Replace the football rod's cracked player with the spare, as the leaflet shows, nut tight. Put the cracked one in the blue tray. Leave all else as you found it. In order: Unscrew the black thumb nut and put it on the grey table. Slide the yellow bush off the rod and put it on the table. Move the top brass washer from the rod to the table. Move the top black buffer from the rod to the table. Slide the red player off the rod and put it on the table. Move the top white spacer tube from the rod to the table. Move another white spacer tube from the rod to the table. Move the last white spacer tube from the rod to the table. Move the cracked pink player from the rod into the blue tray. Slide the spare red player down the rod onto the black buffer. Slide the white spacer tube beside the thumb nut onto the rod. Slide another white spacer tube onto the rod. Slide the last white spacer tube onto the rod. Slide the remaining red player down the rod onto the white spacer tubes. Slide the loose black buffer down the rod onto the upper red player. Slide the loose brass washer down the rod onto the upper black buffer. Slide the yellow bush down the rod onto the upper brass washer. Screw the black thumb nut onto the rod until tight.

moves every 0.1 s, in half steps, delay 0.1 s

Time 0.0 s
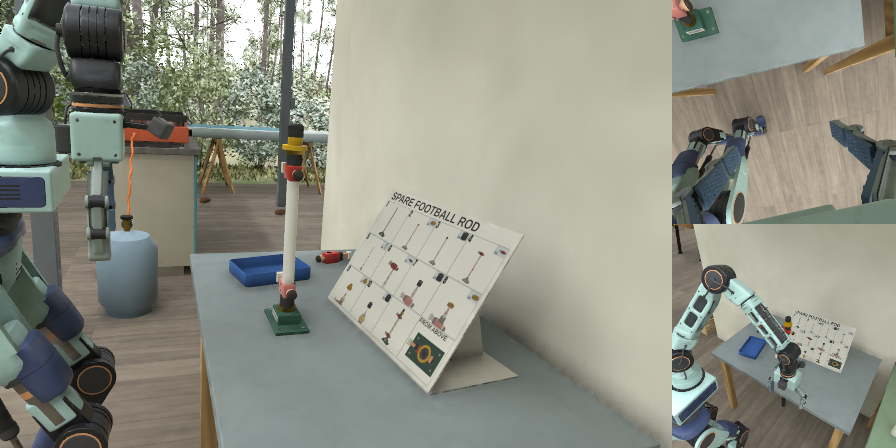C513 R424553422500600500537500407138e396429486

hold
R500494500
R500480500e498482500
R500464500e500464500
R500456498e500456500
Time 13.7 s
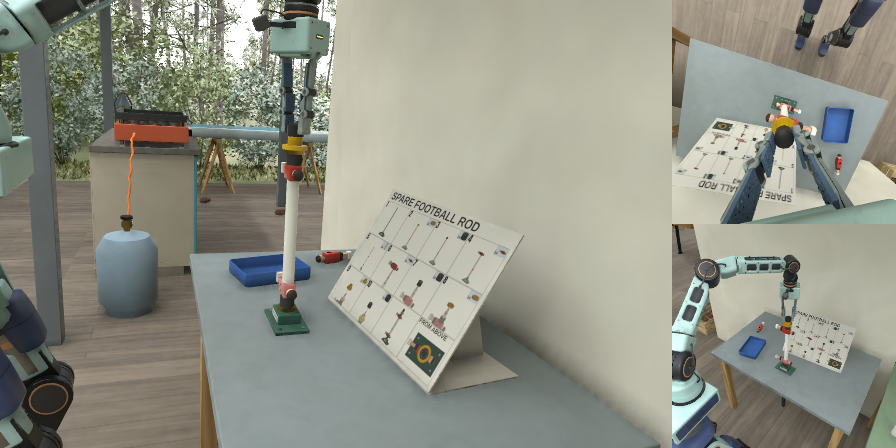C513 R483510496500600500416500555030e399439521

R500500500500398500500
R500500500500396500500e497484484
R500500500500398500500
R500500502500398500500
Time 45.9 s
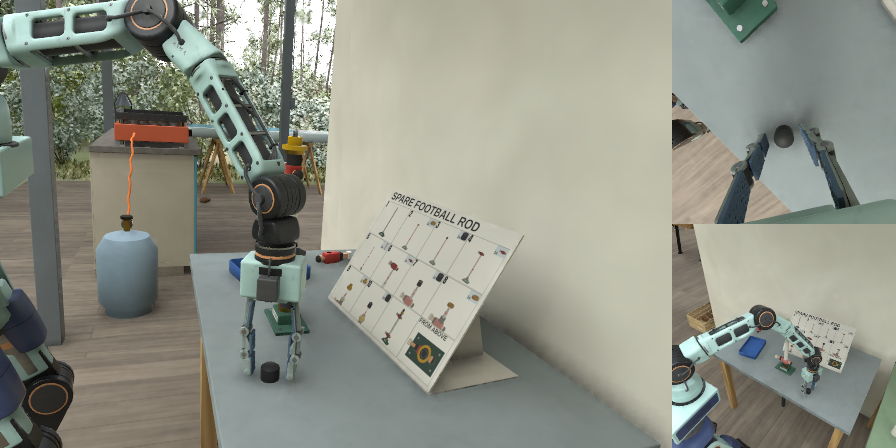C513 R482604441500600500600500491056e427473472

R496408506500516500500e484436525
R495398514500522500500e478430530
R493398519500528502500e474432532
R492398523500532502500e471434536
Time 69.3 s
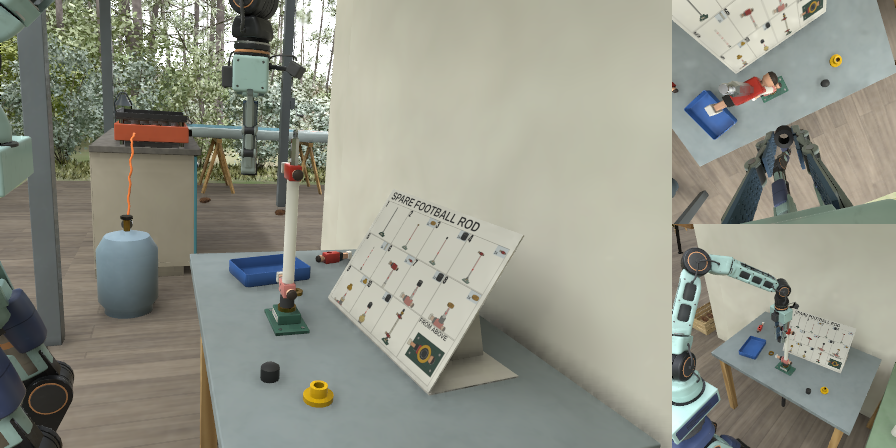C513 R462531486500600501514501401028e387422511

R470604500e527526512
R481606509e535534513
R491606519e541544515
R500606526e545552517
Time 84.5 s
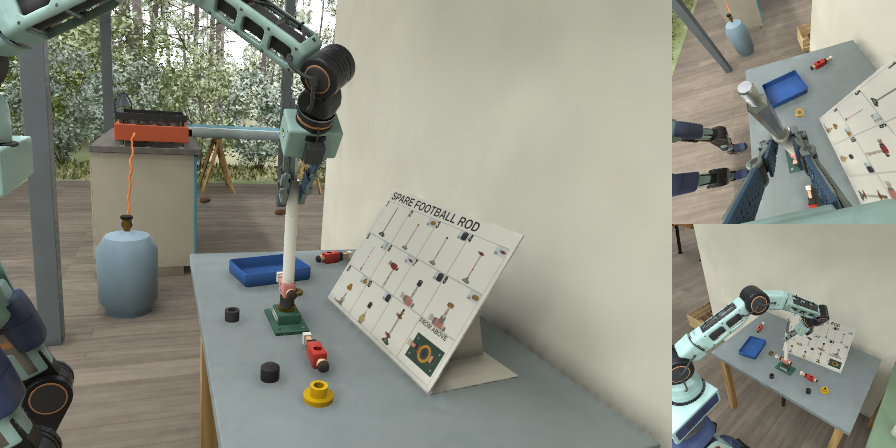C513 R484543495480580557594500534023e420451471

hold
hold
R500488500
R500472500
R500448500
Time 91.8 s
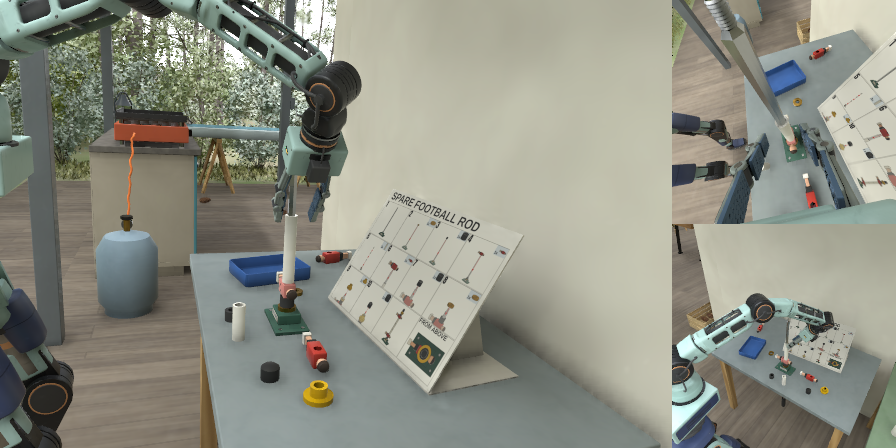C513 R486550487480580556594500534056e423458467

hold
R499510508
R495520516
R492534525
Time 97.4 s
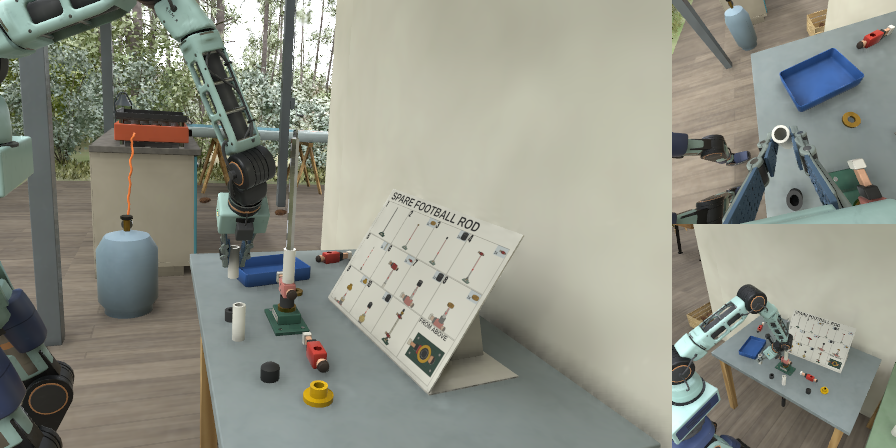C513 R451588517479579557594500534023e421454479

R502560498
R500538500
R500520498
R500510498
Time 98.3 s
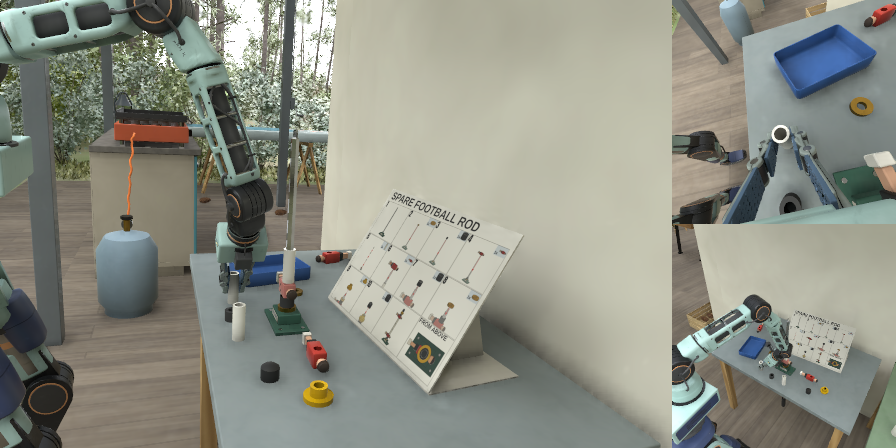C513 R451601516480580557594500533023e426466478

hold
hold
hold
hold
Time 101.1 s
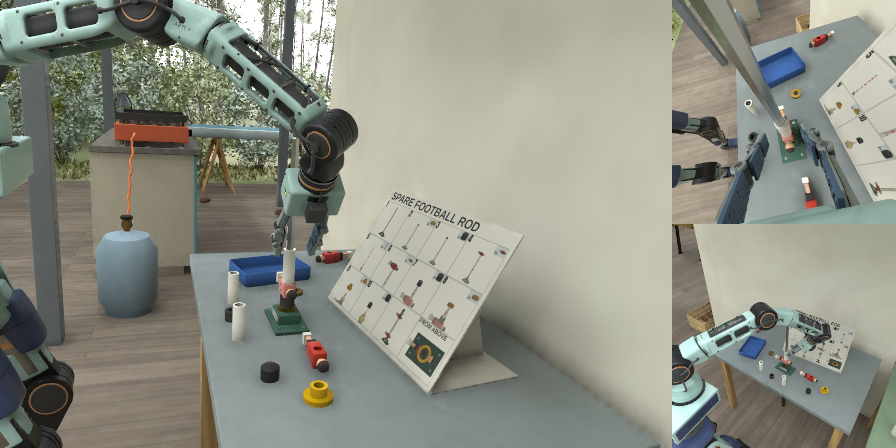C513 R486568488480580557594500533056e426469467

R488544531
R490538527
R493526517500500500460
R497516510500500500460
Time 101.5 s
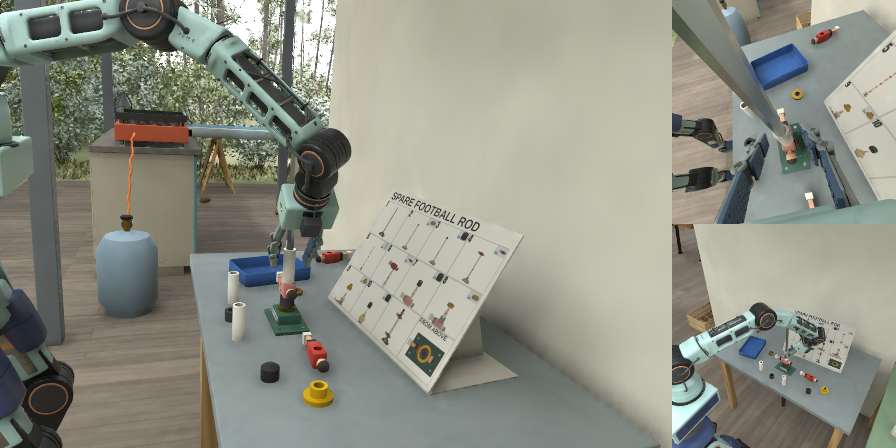C513 R484576494480580557594500533056e427471469

R498508506500500500460
R500502502500500500463
R500500500
hold
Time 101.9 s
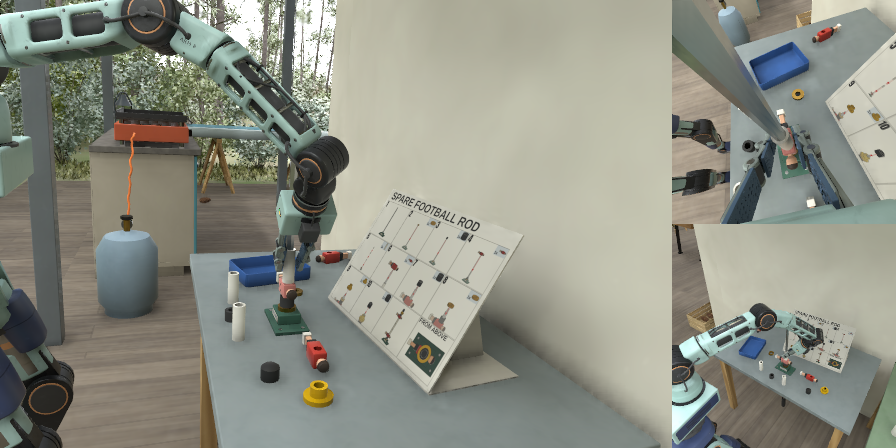C513 R484578495480580557594500533023e427472470

hold
hold
hold
R500486500
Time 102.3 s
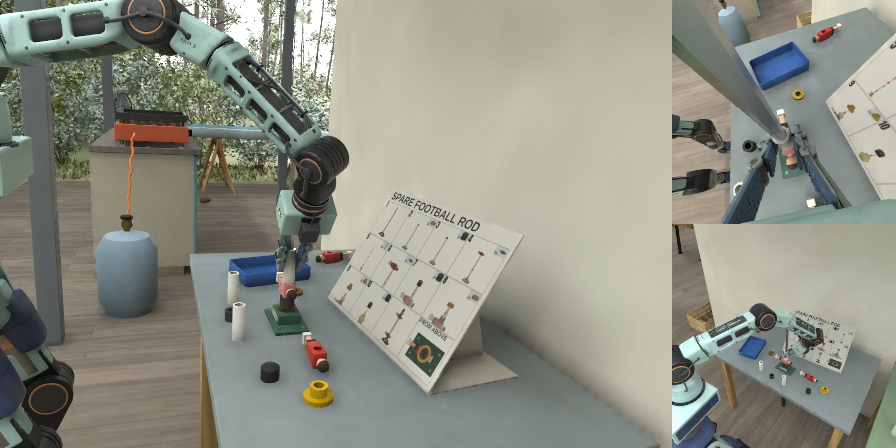C513 R484578495480580557594500533023e427472470

R500470500
R500446500
R500424500
R500408500e481442511
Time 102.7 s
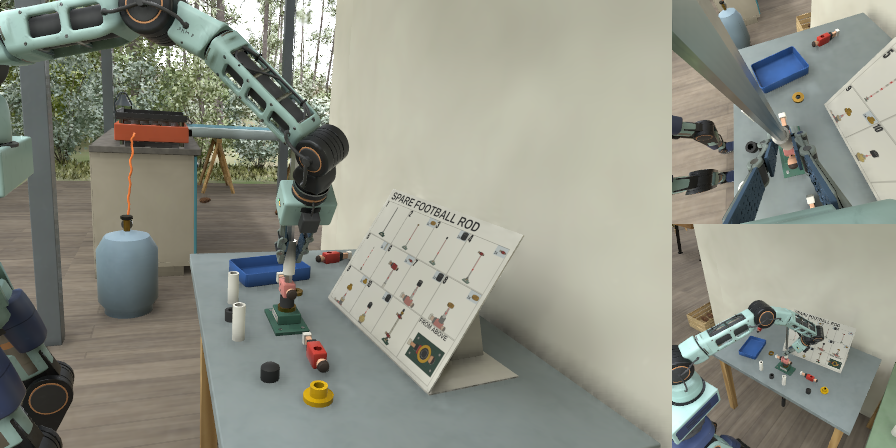C513 R484572495480580557594500533023e426467470

R500400500
R500398500
R500400498
R500400498
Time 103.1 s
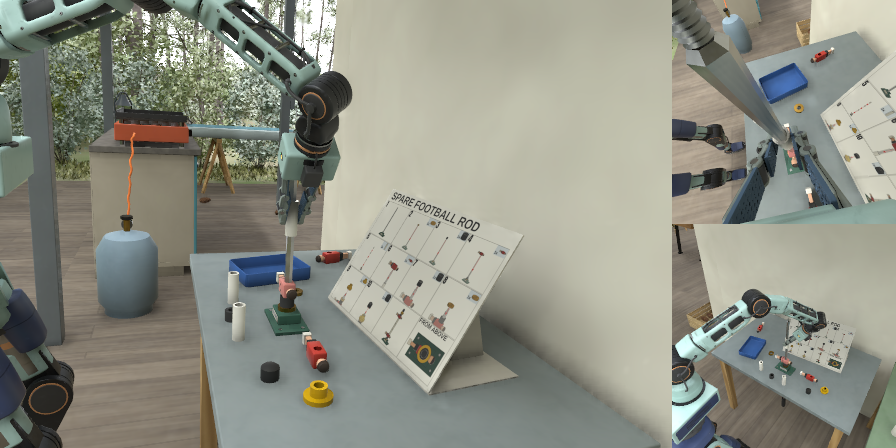C513 R484551495480580557594500533023e421454472

R500398500
R500398500
R498402498e480466505
R500408498
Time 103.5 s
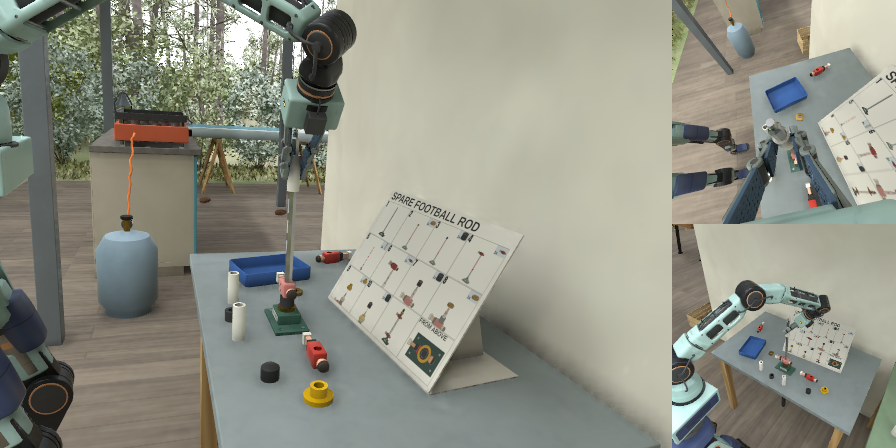C513 R483528495480580557594500533023e416444472

R500418500
R500438500
R500462500
R500484500
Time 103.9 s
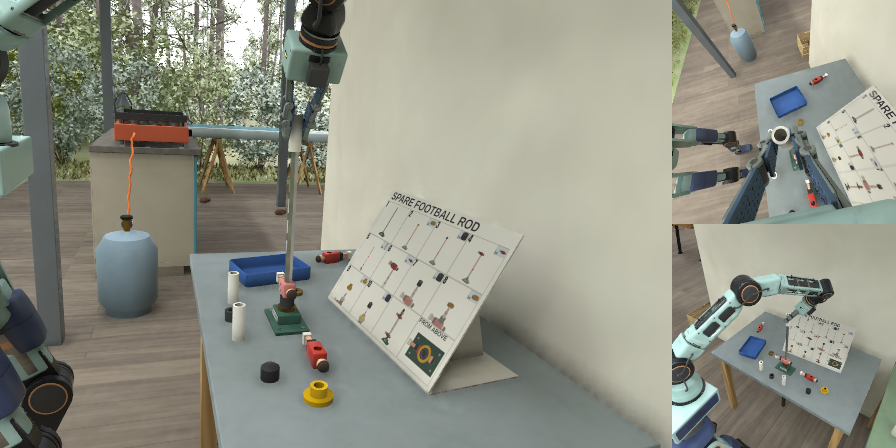C513 R483511495480580557594500533023e412439472

hold
hold
hold
R500486500
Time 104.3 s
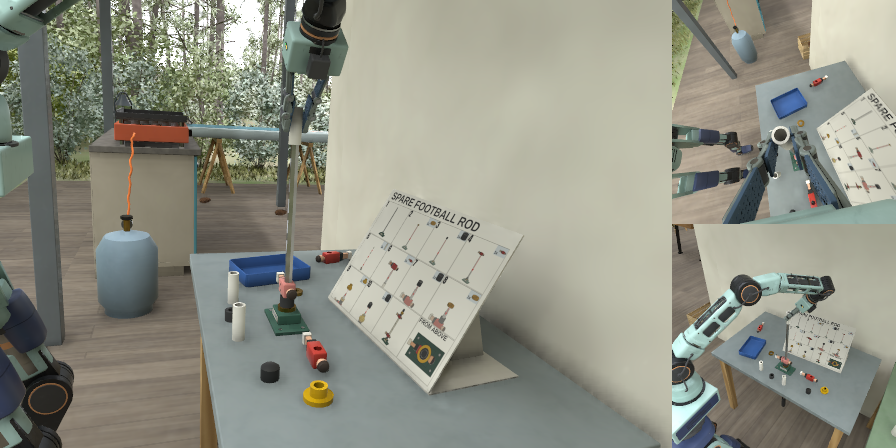C513 R483508495480580557594500534023e412439472

R500470500
R500456498
R500454496
R497480482
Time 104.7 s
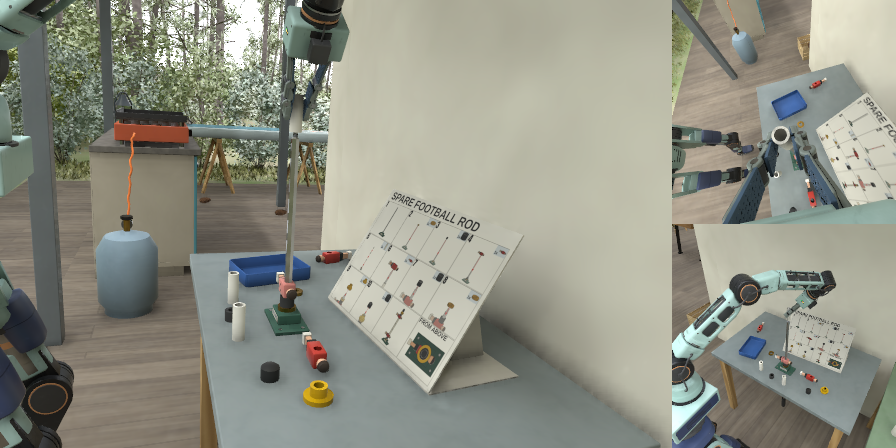C513 R483501495480580557594500533023e412437472

R495512464
R494540440
R494560424
R492572424
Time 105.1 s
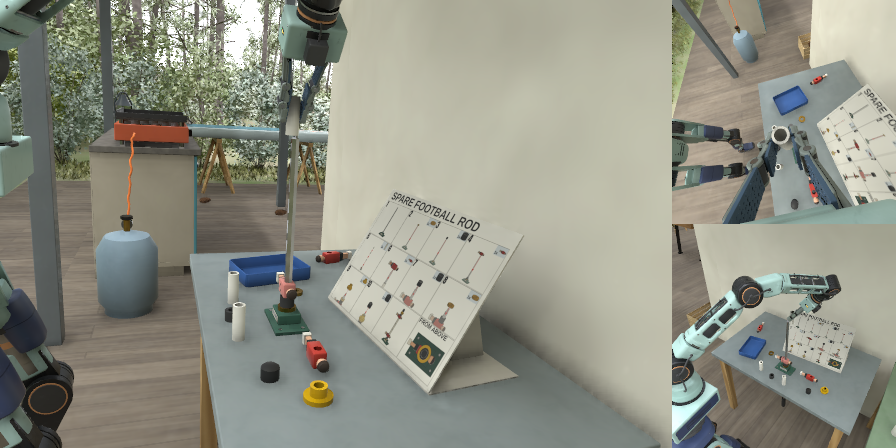C513 R482505485480580557594500534023e412438468

R493580428e514530475
R493586434
R496592442
R494598448
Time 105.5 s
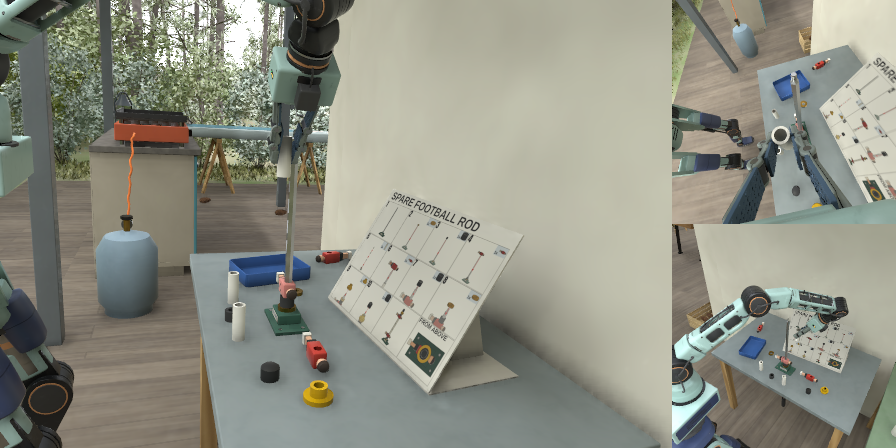C513 R481523470479579557594500534023e415445461

R495600456
R495602466
R498606472
R498608478
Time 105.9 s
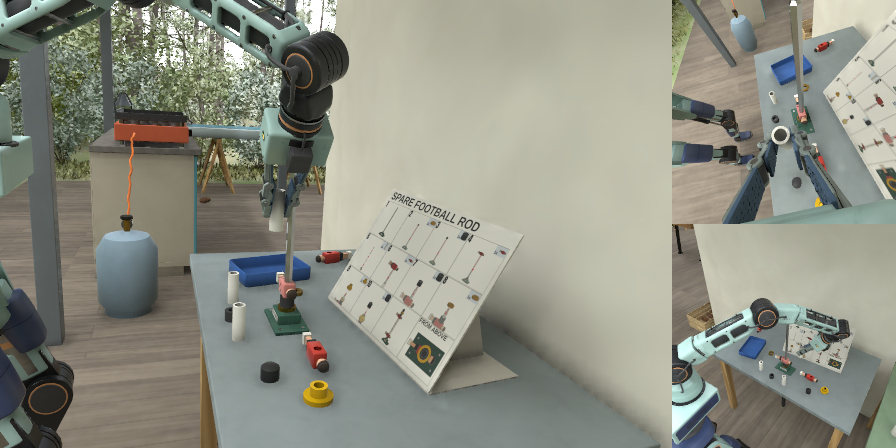C513 R480546461479579557594500534023e419456455

R499608486e517562491
R499608492e518568493
R500610496e514570495
R500608500
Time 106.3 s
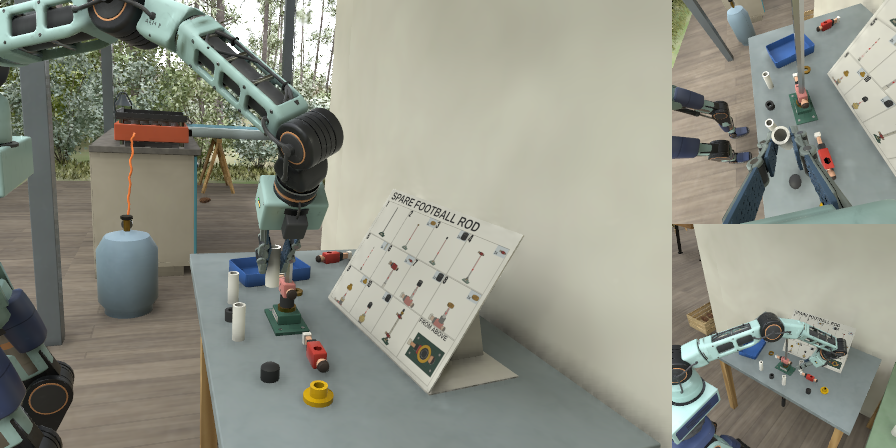C513 R480570458479579557594500534023e423471451

R500606504
R502600506
R500590504
R500568502
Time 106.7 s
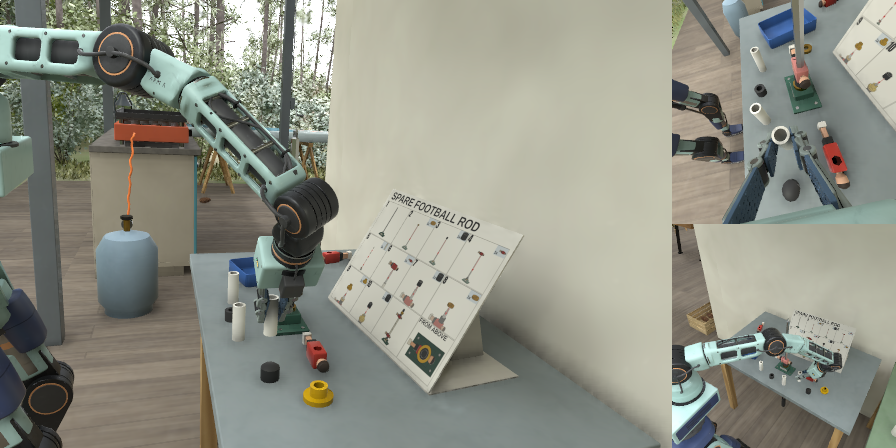C513 R480593459479579557594500534023e425490450

R502542500
R502522500
R500510500
R500504500
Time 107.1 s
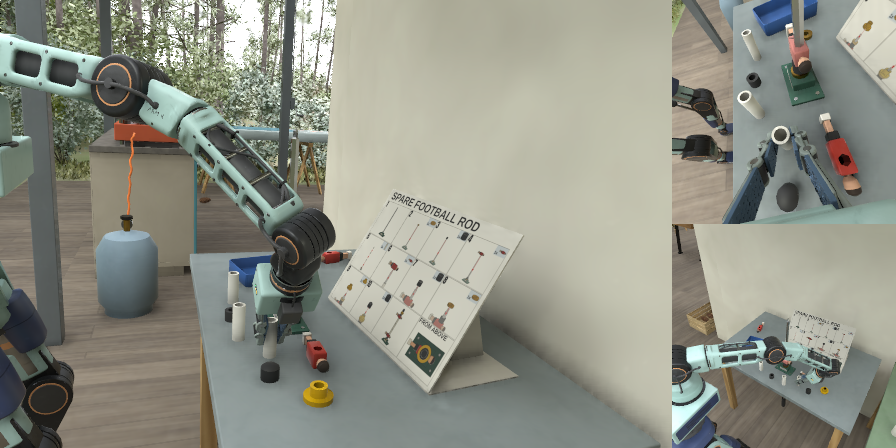C513 R480601459480580557594500533023e425500449

hold
hold
R500504500500500500533
hold
hold
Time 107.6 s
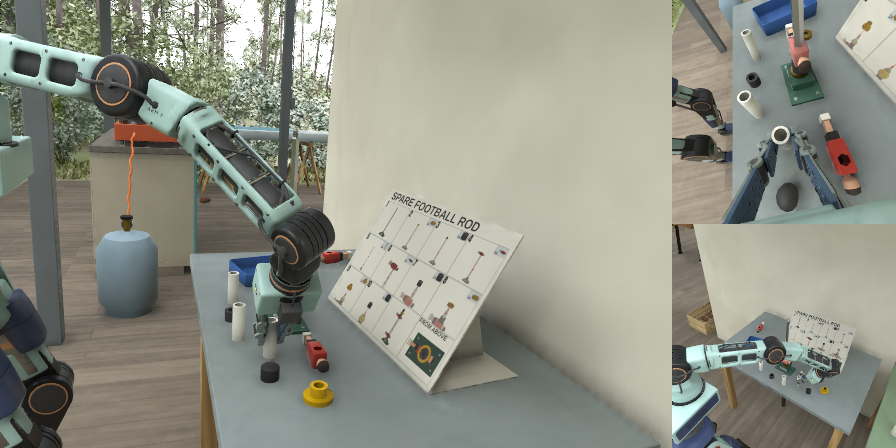C513 R480601459480580557594500533023e425500449

hold
hold
hold
R502494496
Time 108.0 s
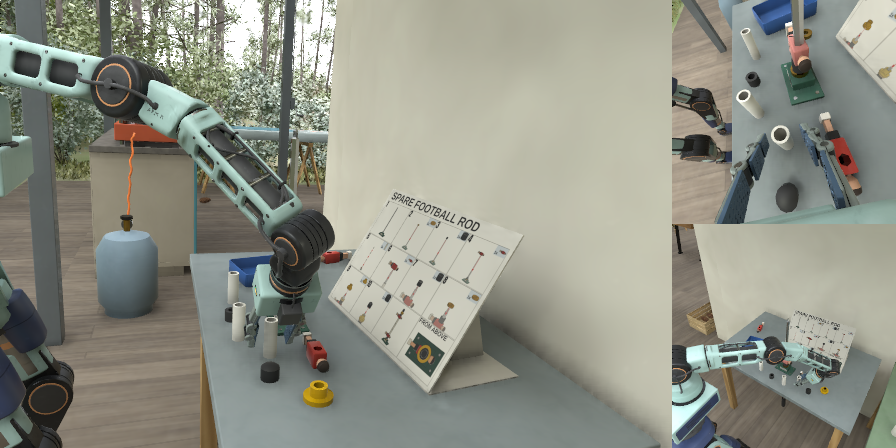C513 R480601459480580557594500533056e425500449

R503484490
R505474484
R506470479
R505466492
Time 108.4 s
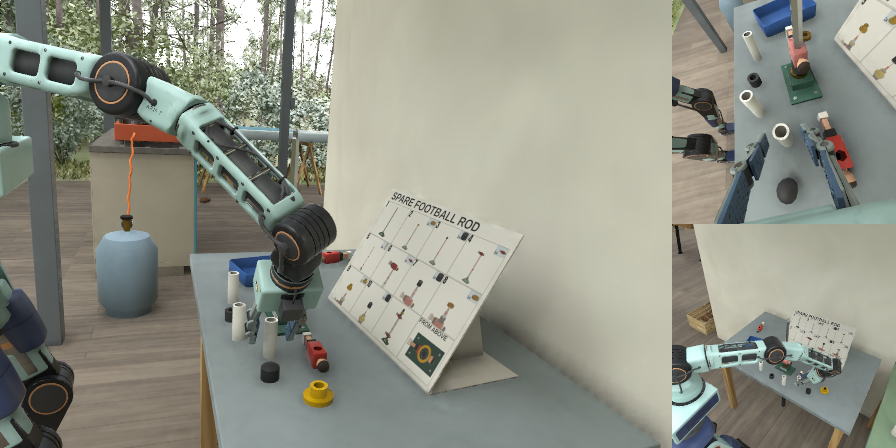C513 R480598457480580557594500533056e424499448

R501464512
R499456540
R499446562e511416545
R502444574
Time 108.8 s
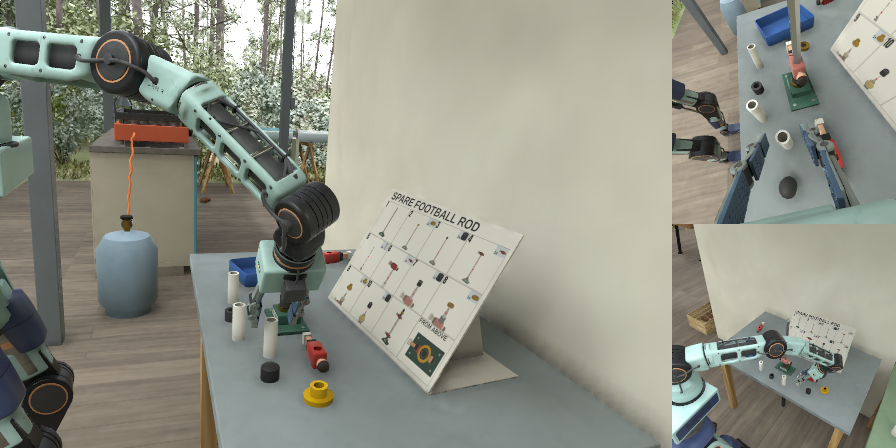C513 R481590460480580557594500533056e425490450

R506450584
R515464587
R522482585
R521496571
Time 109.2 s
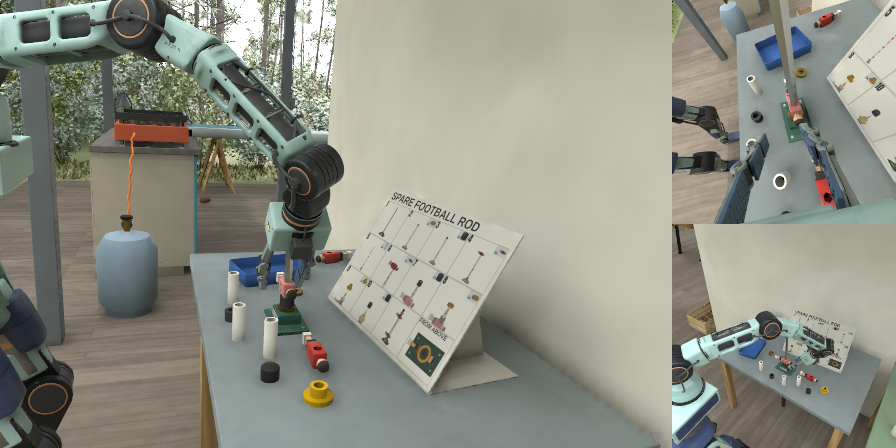C513 R482579477480580557594500533056e427475461

R515502545
R510504523
R505502510
hold
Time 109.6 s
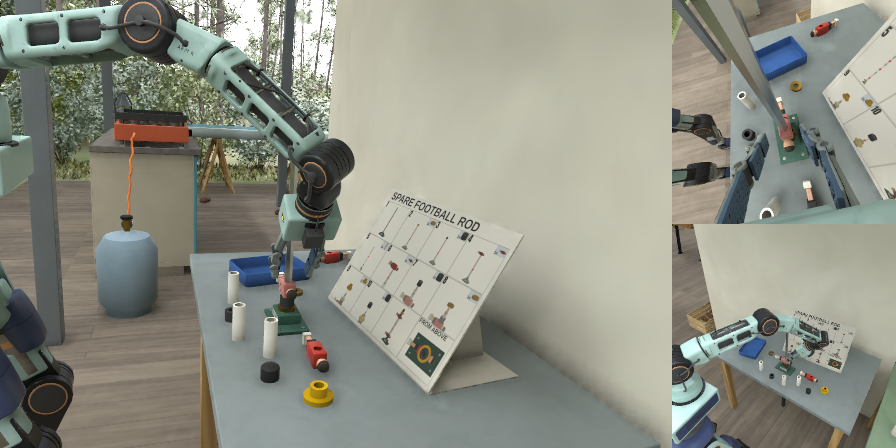C513 R486579488480580557594500534056e428477466

hold
hold
R496510506
R495522514
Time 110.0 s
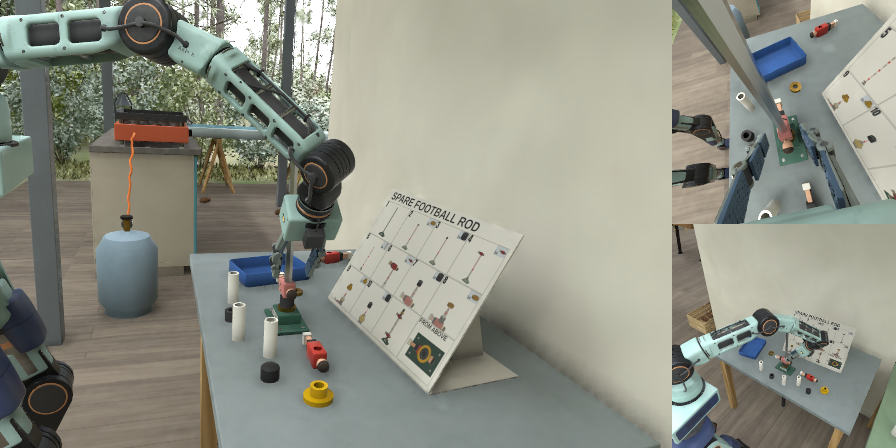C513 R486579489480580557594500533056e428477466

R492536527
R490544531
R488538527
R491526519500500500460
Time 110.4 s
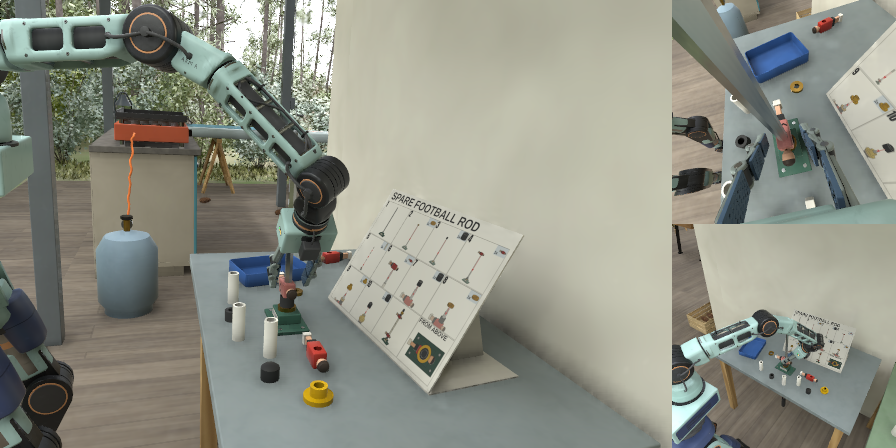C513 R484587495480580557594500534056e428479468

R497514510500500500460
R500508506500500500460
R500502502500500498467
hold
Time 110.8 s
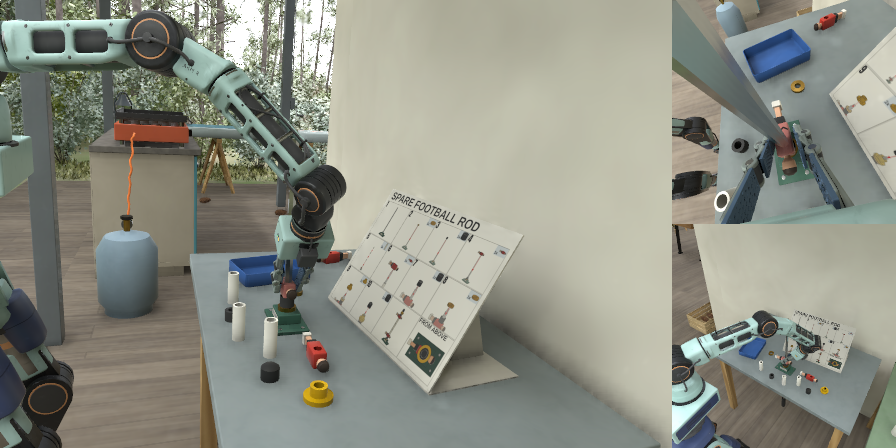C513 R483590497480580557594500534026e429481469

hold
hold
hold
hold
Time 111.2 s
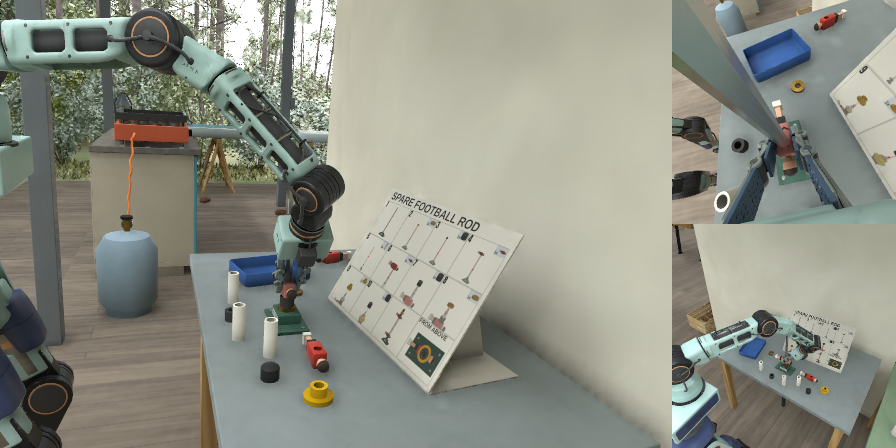C513 R483590497480580557594500534024e429481469

R502486500
R502466500e497474510
R502436500
R500412500
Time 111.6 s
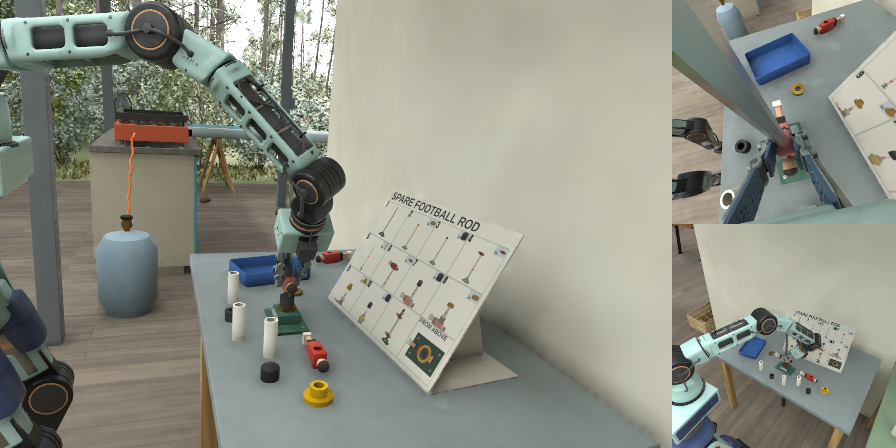C513 R483586497480580557594500534024e428478470

R500394498
R500390498
R500388498500500502500
R502390498
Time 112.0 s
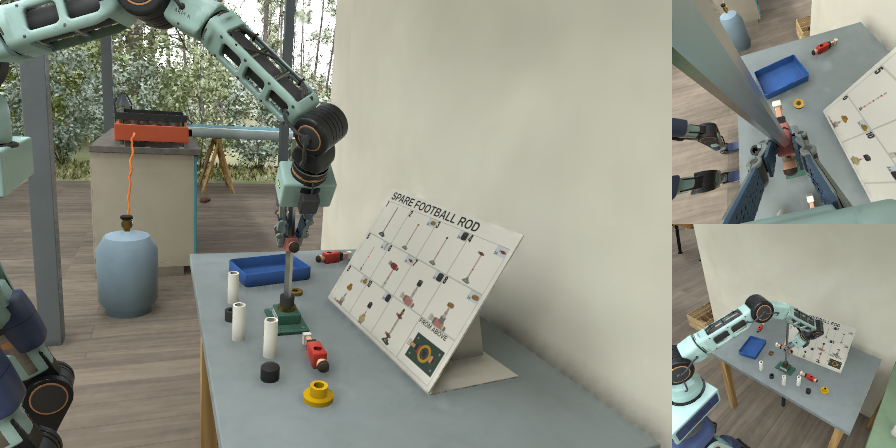C513 R483563497481580557594499533024e424462471

R500388498e477444510
R500388498
R500390498
R500390496
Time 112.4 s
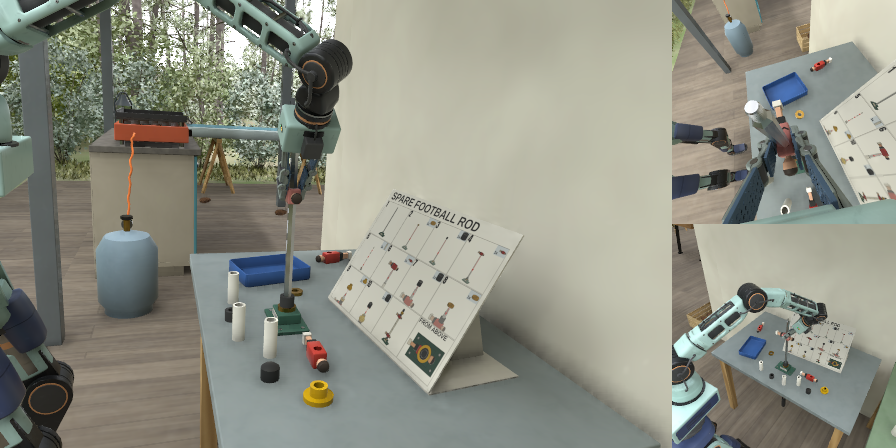C513 R483539497480580557594500533024e419448473

R500394496
R500406496
R500428496
R500454496
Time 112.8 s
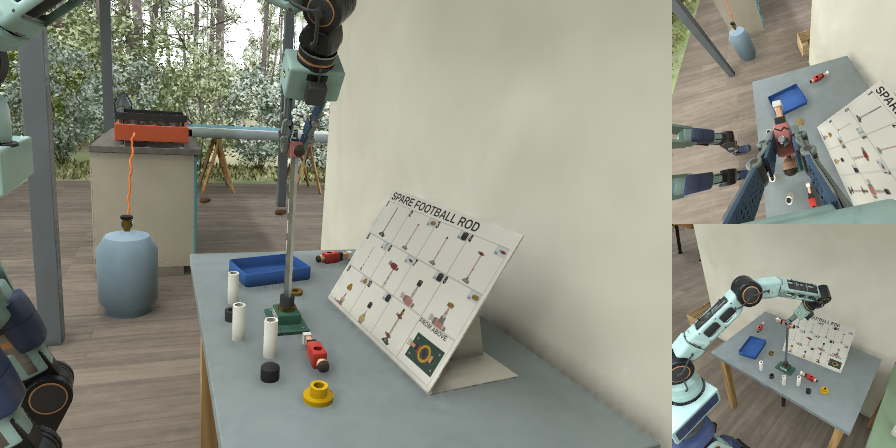C513 R483517496480580557594500533024e413440472

R500480496
R500494496
hold
hold
R500486496
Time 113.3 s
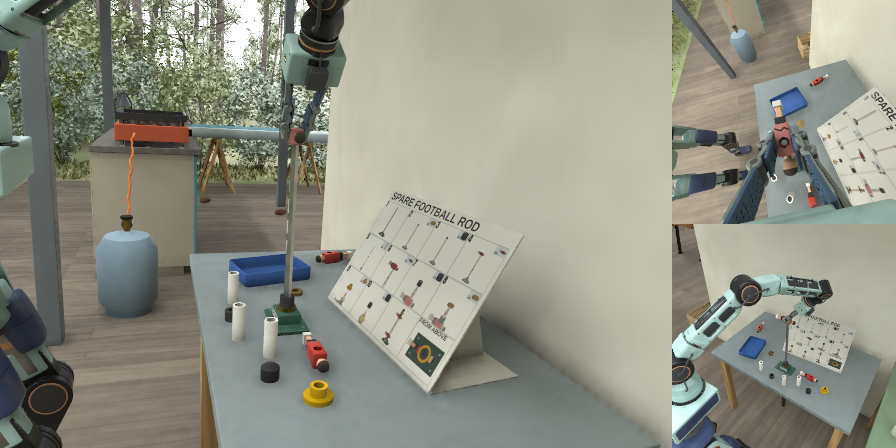C513 R483513496480580557594500534024e412439472

R500470496
R500456496
R500452500
R495470516500502500500
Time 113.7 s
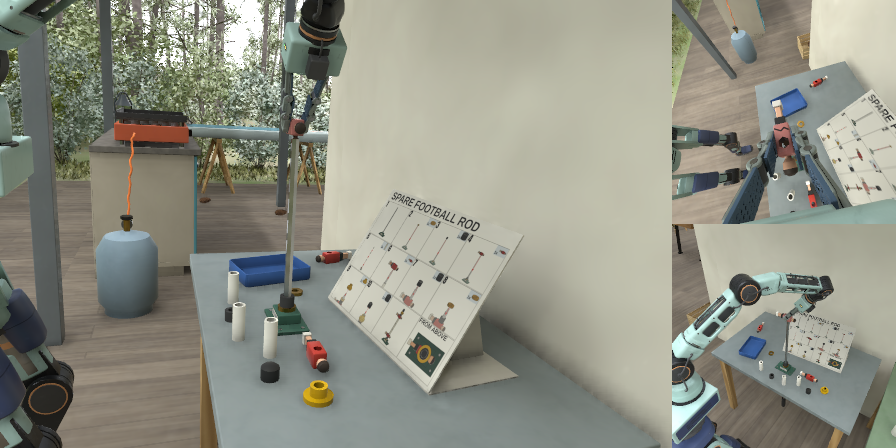C513 R483507496480580557594500533024e411437472

R491492537500504500500e486480523
R485510563500506500500e479472536
R478520584500510500500e471466542
R475530592500514500500
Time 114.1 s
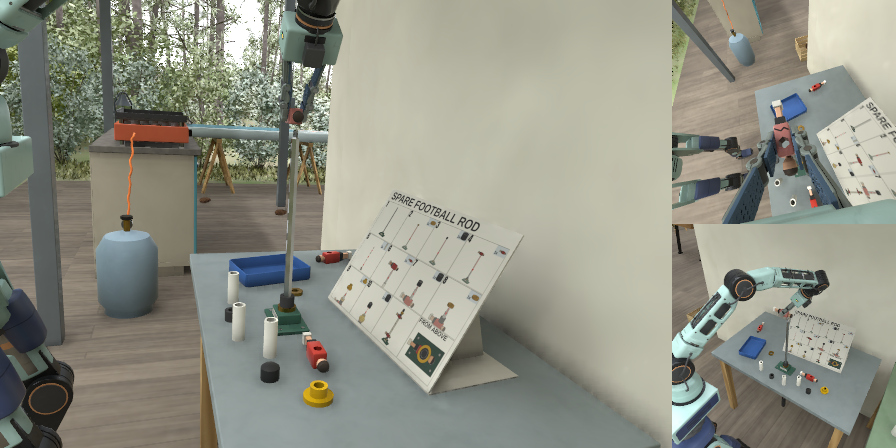C513 R481504504482580557595500530024e408433476

R477540592500516500500
R477548590500516500500
R476556586500516500500
R478562582500518500500
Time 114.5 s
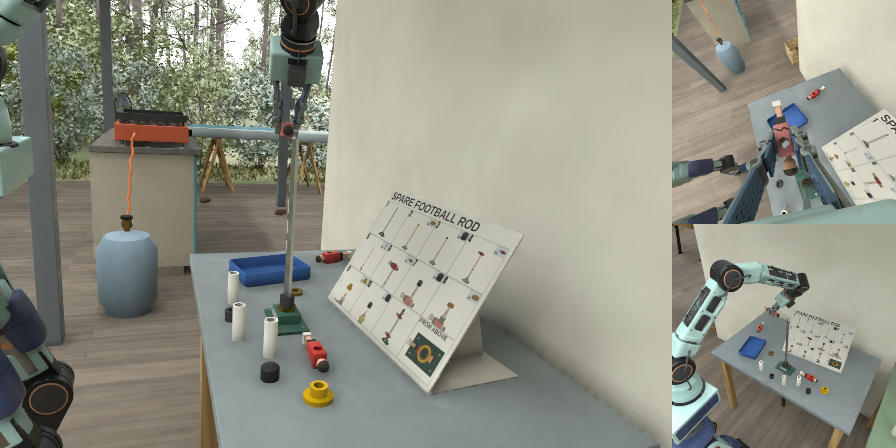C513 R476513524488580559598500520024e401426485

R480566576500520500500
R481572570500518500500
R483578565500518500500e502506532
R484584559500520498500e506512532
